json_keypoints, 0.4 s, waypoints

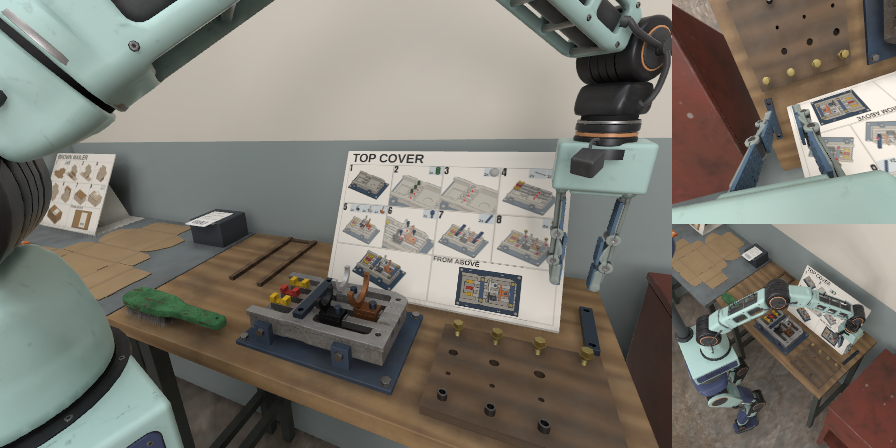R 592 -265 110, -2 1 -100, -21 98 1, 33. Base. Camera 53 -311 360, 68 64 -34, 67 -74 -6
{"arm": {"points": [594.5, -265.8, 229.8, 597.6, -290.3, 109.5, 586.4, -239.0, 110.2]}, "base": [0.0, 0.0, 0.000]}

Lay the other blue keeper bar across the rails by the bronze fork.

{"arm": {"points": [609.4, -295.6, 170.9, 614.1, -320.7, 50.7, 603.3, -269.3, 51.0]}, "base": [0.0, 0.1, 0.000]}
